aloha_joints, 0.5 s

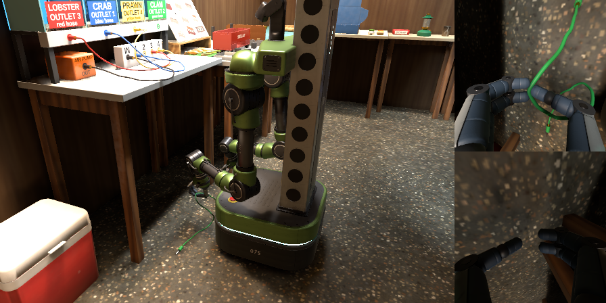R joints 6 -16 103 -12 -110 -2, 340 -294 117, 27 -20 -94, 96 0 27, 22, tips 0 -20 130, 12 20 130, -12 19 131. L joints -26 -9 105 14 -108 23, 396 43 169, 39 -16 -91, -92 1 -40, 0, tips 0 9 130, 12 -9 131, -12 -7 131. Torso joints 33. Base. Camera -332 1355 1108, 35 -84 -42, -92 -39 1
[-0.451, -0.150, 1.833, 0.247, -1.891, 0.410, 0.00, 0.000, 0.009, 0.130, 0.012, -0.009, 0.131, -0.012, -0.007, 0.131, 0.109, -0.286, 1.798, -0.206, -1.917, -0.043, 0.18, 0.000, -0.020, 0.130, 0.012, 0.020, 0.130, -0.012, 0.019, 0.131, 0.033, 0.000, 0.000, 0.000]

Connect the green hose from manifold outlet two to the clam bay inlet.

[-0.402, -0.066, 1.469, 0.175, -1.755, 0.378, 0.00, 0.000, 0.001, 0.125, 0.012, -0.004, 0.128, -0.012, -0.003, 0.129, 0.109, -0.286, 1.797, -0.206, -1.916, -0.043, 0.18, 0.000, -0.019, 0.129, 0.012, 0.019, 0.130, -0.012, 0.019, 0.131, 0.033, 0.000, 0.000, 0.000]
